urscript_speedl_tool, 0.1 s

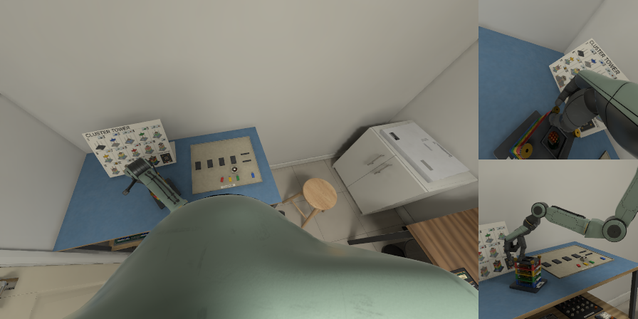R -510 783 351, -1 100 0, -85 -1 52, 10, tips 20 36 148, 21 78 150, 8 52 89, -13 48 79. Base. Camera 941, 0 85 53, 100 0 0

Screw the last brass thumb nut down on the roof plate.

speedl(in_tool([-0.001, 0.004, 0.001, -0.01, 0.00, -1.20]), a=5)
rq_move(230)
set_thumb([0.000, 0.000, 0.000])
set_index([0.000, 0.000, 0.000])
set_middle([0.000, 0.000, 0.000])
set_ring([0.000, 0.000, 0.000])
set_base([0.000, 0.000, 0.00])
